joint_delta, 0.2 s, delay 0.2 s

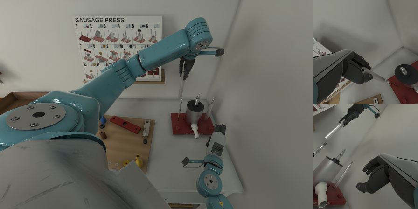R joints 24 -3 -63 81 -76 -44 99, 497 129 157, 77 34 -54, 55 6 83, 40, tips 15 19 124, 21 74 125, 4 74 125. L joints 74 45 -50 97 36 -115 77, 535 358 334, 0 2 -100, -62 -79 -2, 12, tips 15 -34 124, 24 -61 125, 6 -61 125. Torso joints 424. Base. Head 47 42. Camera 91 61 627, 50 54 -67, 74 -68 0

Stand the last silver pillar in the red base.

R500501500499500501501501t500500500m500500500 L504498475500509517516488t500490497i500503499m500505498 B500500500
